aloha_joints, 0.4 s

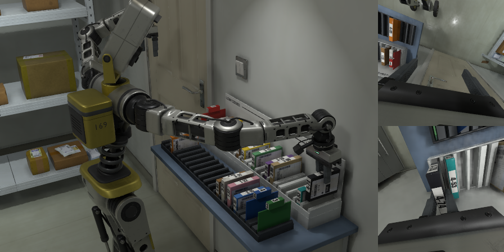R joints 88 70 -82 47 87 -87 -16, 455 -631 168, 14 -2 -99, 13 99 0, 21. L joints 144 62 -113 92 116 -114 31, 380 360 396, 0 0 -100, 0 100 0, 110. Torso joints 483. Base. Camera -590 -1447 941, 50 76 -41, 83 -56 -3
[2.514, 1.083, -1.974, 1.608, 2.020, -1.995, 0.535, 1.00, 1.536, 1.221, -1.426, 0.818, 1.525, -1.513, -0.280, 0.19, 0.483, 0.000, 0.000, 0.000]

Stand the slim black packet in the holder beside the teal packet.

[2.516, 1.081, -1.973, 1.604, 2.021, -1.999, 0.534, 1.00, 1.442, 1.221, -1.487, 0.816, 1.605, -1.381, -0.285, 0.00, 0.481, 0.000, 0.000, 0.000]
